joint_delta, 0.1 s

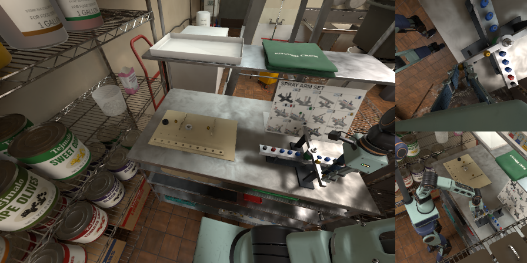R joints 84 25 52 117 -25 51 -93, 348 -265 158, 0 0 -100, 97 -26 0, 17. Torso joints 424. Base. Camera -4 154 678, 65 16 -75, 24 -97 0

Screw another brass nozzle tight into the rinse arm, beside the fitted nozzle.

R502506493503494492497483
